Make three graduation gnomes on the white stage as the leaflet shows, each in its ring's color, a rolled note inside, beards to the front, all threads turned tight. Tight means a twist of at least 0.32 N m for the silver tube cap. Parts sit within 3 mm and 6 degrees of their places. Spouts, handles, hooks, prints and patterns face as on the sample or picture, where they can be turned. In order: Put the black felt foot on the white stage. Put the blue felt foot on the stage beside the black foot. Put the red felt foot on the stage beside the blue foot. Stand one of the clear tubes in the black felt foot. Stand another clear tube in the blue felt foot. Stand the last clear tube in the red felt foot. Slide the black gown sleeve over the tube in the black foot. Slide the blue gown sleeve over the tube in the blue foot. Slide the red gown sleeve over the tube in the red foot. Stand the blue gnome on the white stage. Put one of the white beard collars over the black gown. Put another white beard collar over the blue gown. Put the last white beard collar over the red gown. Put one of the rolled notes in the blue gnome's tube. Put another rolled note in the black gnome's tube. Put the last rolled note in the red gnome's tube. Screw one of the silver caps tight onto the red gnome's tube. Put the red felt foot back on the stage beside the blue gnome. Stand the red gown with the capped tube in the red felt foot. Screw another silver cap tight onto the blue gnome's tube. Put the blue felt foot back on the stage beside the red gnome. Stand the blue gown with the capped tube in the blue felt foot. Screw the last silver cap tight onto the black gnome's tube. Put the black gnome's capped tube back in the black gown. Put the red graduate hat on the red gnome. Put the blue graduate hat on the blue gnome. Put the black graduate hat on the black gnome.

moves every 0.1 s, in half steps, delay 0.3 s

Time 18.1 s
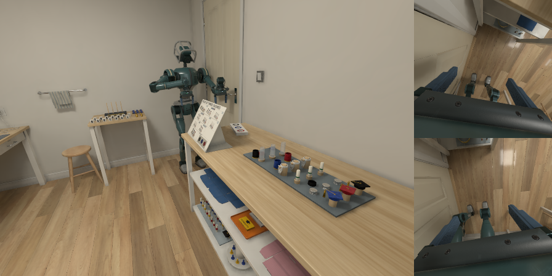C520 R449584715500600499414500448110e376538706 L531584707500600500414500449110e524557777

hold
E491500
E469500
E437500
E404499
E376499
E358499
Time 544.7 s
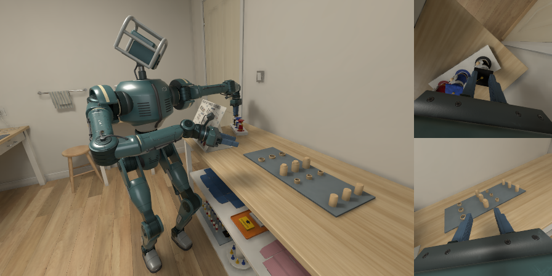C520 R529578434594534505505501400048e414563392 L560597636500600501566499575026e536533565

hold
hold
hold
hold
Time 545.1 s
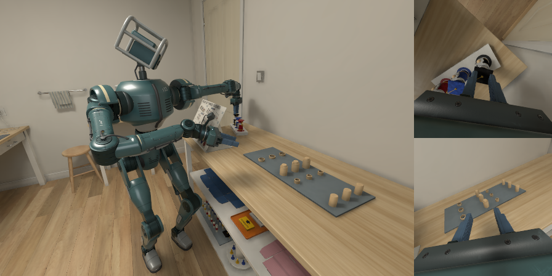C520 R529578434594534505505500400048e414562392 L560594635500600500566500575026e536532565

L500502500500514500492
L502502498500530500500
L503502496500536500500
L503502496500536500500
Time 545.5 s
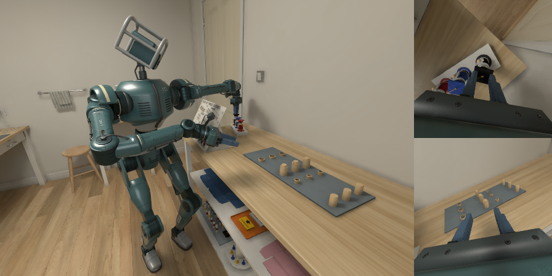C520 R529578434594534505505500400048e414562392 L560594635500600500566500575026e536532565

L500502498500536500500
L500504498500534500500
L500504500500520500500
L500504500
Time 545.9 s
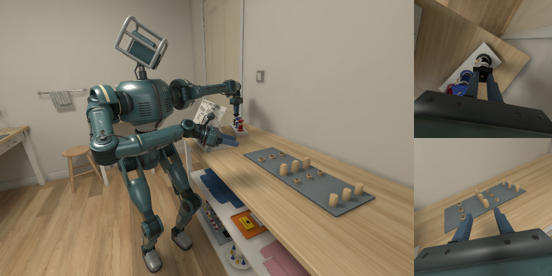C520 R529578434594534505505500400048e414562392 L560594635500600500582500557018e537532564

L500506502
L499508504
L497506506
L497506504
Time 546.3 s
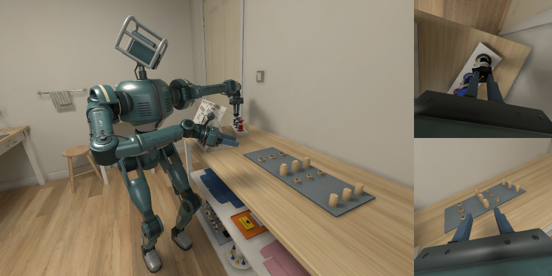C520 R529578434594534505505500400048e414562392 L560594635500600500590500543018e537532564

L500506502
L500508502
L500512500
L502514500
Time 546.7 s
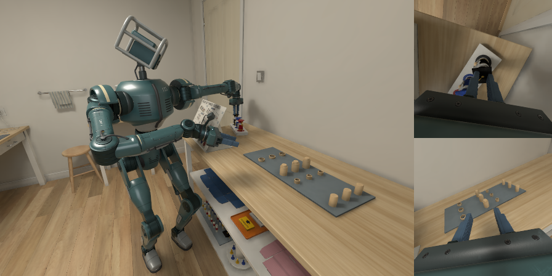C520 R529578434594534505505500400048e414562392 L560595636500600500590500544018e536533565

L502516500
L500516500
hold
L502514500498500500500
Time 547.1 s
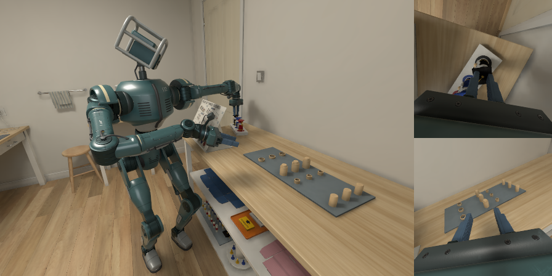C520 R529578434594534505505500400048e414562392 L560597636500600500590500544018e536533566

L502514500
hold
hold
hold
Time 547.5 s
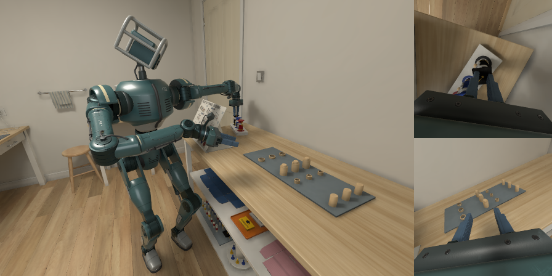C520 R529578434594534505505501400048e414562392 L560598636500600500590500544018e536533566

L502500500e498490500
L502486500500500500540
L500474500500500500540
L500464498500500500540
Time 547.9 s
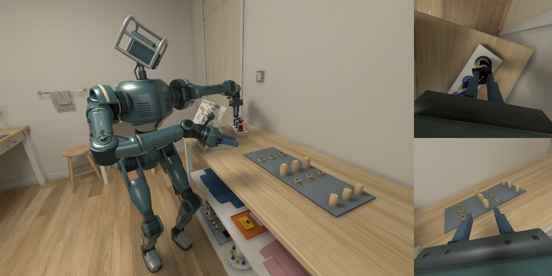C520 R529578434594534505505501400048e414562392 L560598636500600500590500543018e536534566

L500452498500500500537
L500442500
L500448500
L500462500
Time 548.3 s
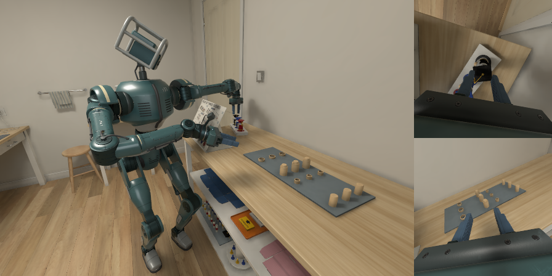C520 R529578434594534505505500400048e414563392 L560593636500600500590500544042e536531565

L500480500
hold
hold
hold
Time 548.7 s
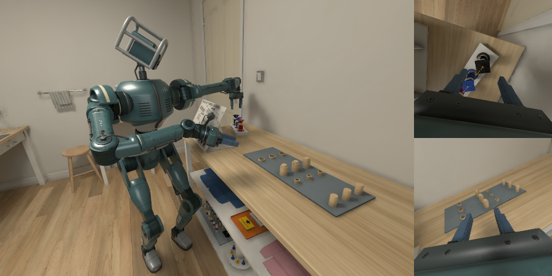C520 R529578434594534505505500400048e414563392 L560582636500600500590500544070e536529565

hold
hold
hold
hold
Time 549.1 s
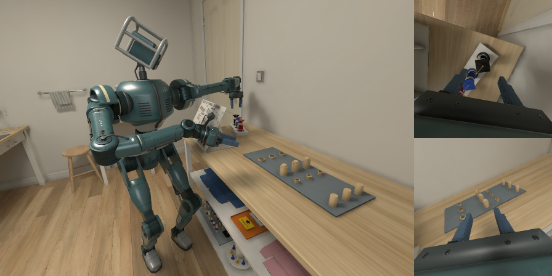C520 R529578434594534505505500400048e414563392 L560582636500600500590500544070e536529565

hold
hold
hold
hold
